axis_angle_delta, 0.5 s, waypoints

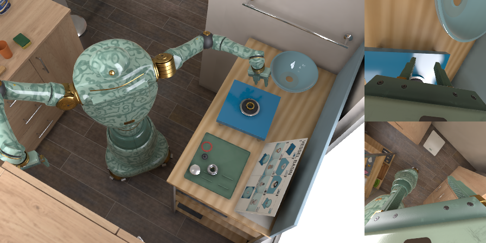R 344 -453 373, 0 0 -100, 0 -100 0, 110. L 211 747 154, 25 24 -94, 70 62 34, 48. Base. Camera 971 -50 1808, -38 17 -91, 36 93 2

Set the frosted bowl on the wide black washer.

right position: 0.0 0.0 0.0
left position: -7.4 8.4 -0.7; rotation: 0.38 -0.23 0.90 33.9
base: 0.0 0.0 0.0
